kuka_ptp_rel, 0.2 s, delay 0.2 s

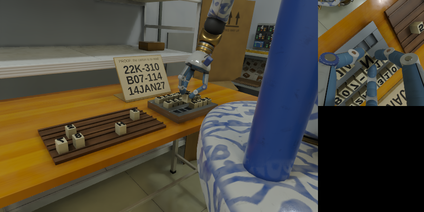R joints -19 38 -10 109 38 51 -82, 437 173 95, -23 34 -91, 46 86 21, 25, tips 0 -22 146, 14 8 143, -19 13 146. Torso joints 519. Base. Camera -266 293 315, 93 -3 -37, -2 -100 5

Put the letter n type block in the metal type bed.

PTP_REL {A1 0.27, A2 0.24, A3 0.00, A4 -0.17, A5 -0.02, A6 0.02, A7 -0.25}
GRIP(9.7)
